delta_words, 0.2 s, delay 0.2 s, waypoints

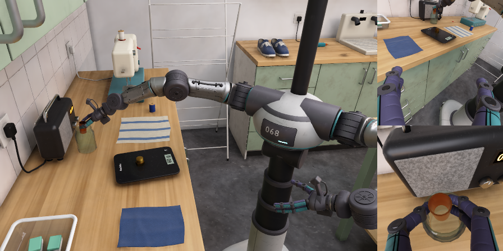R -395 556 943, -83 56 -2, -2 0 100, 17, tips 0 -14 95, 8 13 96, -8 15 96. L 242 508 528, -72 36 60, 61 -10 79, 83, tips 0 50 96, 8 -49 97, -8 -49 97. Camera 671, 0 51 86, 100 0 0

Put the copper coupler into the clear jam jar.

R right 1 down 3 away 1 close 14t500505499i500496499m500496499 L right 0
